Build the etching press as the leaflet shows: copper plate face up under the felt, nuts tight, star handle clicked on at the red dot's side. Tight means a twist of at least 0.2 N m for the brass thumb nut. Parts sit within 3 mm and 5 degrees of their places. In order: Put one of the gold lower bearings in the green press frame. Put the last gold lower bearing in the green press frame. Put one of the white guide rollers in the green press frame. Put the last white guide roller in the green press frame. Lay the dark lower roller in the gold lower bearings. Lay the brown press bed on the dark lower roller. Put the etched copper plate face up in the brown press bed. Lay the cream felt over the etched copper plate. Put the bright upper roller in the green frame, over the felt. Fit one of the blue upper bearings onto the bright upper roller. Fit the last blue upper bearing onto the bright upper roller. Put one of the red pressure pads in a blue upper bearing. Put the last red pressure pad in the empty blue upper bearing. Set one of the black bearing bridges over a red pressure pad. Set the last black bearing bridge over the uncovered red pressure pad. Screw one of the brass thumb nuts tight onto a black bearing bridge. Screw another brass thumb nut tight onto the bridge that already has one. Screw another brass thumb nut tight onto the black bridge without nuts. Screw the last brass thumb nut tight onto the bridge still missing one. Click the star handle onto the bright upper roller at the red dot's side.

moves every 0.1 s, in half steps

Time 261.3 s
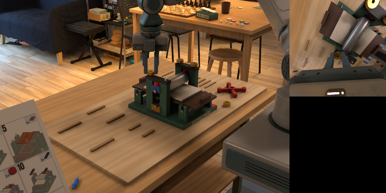C525 R504615534501600500599499488023e589537549

R498502498500622498500e492452465
R496502499500624498500
R496502499500624498500e489454461
R494502499500624500500
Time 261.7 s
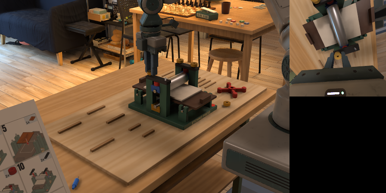C525 R505615534501600499556499417023e587528542

R494502499500624500500e487456458
R494502501500624500500
R494502501500622500500e484460454
R492502501502622500500
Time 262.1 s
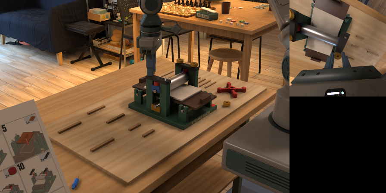C525 R505615534501600499464499407023e584519534

R492502501502624500500e482466454
R492502501502624500500e484468456
R492502503502624502500e484470456
R494502503502622500500e484472454
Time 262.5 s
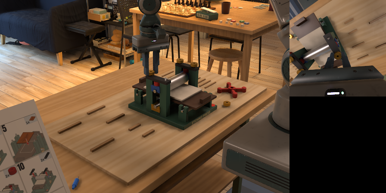C525 R505615534501600499410501456023e580514525

R494502503502624500500
R494502503502624500500
R494502503502624500500e483480458
R497502505502622500500
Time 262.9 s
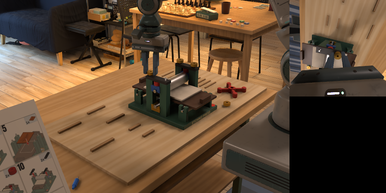C525 R504615534501600499408501539023e576510517

R497502505502624500500
R496502503502616500500e486486466
R498502502502576500500
R498502500500532500500
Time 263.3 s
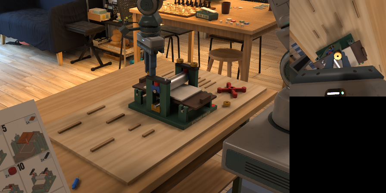C525 R504615534500600499461501592023e573508512

hold
hold
R498502502500498500515
hold
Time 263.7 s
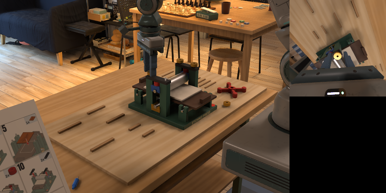C525 R504615534500600499462501592038e573508512

R500502500
hold
R502502500500492500500
R500502500500452500500
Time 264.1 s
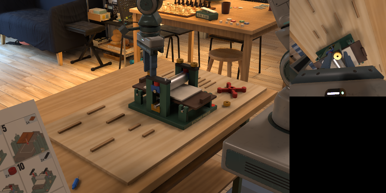C525 R504615534500600499457501590038e573508512

R500502500500408500500
R500502500500382500500e520508531
R502504502500378500500
R500504502500378500500
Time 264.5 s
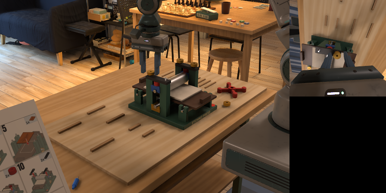C525 R504615534501600499406501533038e575509517

R500502500500376500500e522516535
R500502498500376500500
R502502502500378500500
R500502500500378500500e523522541
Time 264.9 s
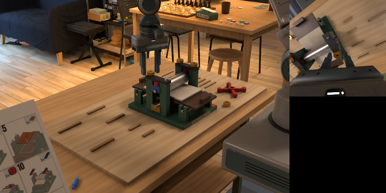C525 R504615534501600500413501450038e579513524

R500502500498376500500
R500504502498376500500
R500504502500378502500e521530541
R500502498500378502500
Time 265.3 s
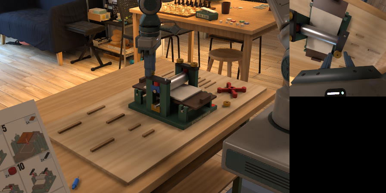C525 R504615534500600500481500402038e583519533

R502502500500378500500
R500502500500376500500e517538540
R500502500500376500500
R500504502500378500500e515544540
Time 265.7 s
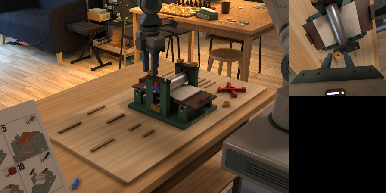C525 R504615534501600500562499422038e587527542

R500502500500378500500
R500504500500376500500e512544534
R500502500500376500500
R502504500500376500500e509544529
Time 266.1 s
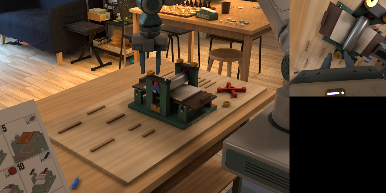C525 R504615534501600500600499496038e588537549

R500502500498386502500
R500504500498424500500
R500502500500468500500
hold
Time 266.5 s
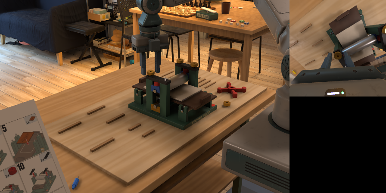C525 R504615534501600499592499539038e589542553

hold
hold
R500502500500502500462
hold
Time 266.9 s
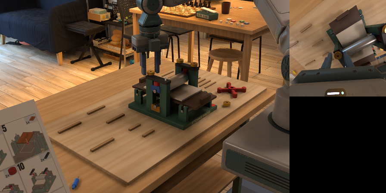C525 R504615534501600500592499539024e589542552

R500502500500500500500
hold
R500502500500526500500e503492495
R500502500500570500500
